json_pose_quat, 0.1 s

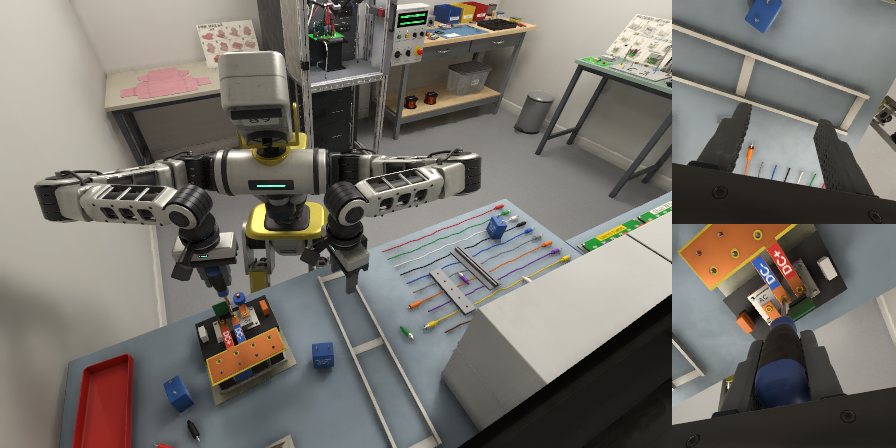R 369 -91 234, 0 -1 -100, 11 -99 1, 29. L 371 179 239, 0 0 -100, -89 -46 0, 55. Base. Camera 797 152 807, -72 2 -69, 2 100 0
{"right": {"position": [0.369, -0.091, 0.234], "rotation": [0.003, 0.999, 0.054, 0.000], "gripper": 0.029}, "left": {"position": [0.371, 0.179, 0.239], "rotation": [0.001, 0.854, -0.521, 0.000], "gripper": 0.055}, "base": [0.000, 0.000, 0.000]}

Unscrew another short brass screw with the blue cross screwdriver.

{"right": {"position": [0.368, -0.091, 0.234], "rotation": [0.002, 0.979, -0.203, 0.001], "gripper": 0.000}}
